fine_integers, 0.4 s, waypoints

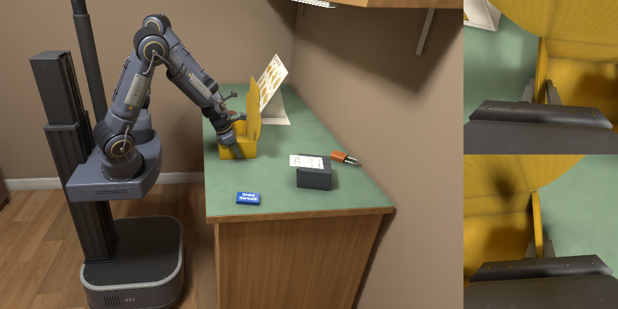R 505 -111 22, 45 1 -89, 1 -100 0, 9. L 500 103 31, 47 1 -88, 2 -100 0, 23. Base. Camera 356 -1161 626, 10 86 -50, 99 -10 2
50498,-11087,2195,-30537,-122,-7229,924,50036,10256,3137,-30437,-276,-7642,2251,0,0,0

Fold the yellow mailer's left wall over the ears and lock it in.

50711,-11087,1641,-30449,-107,-7632,724,50018,10829,3155,-30445,-236,-7522,905,-11,-12,-5
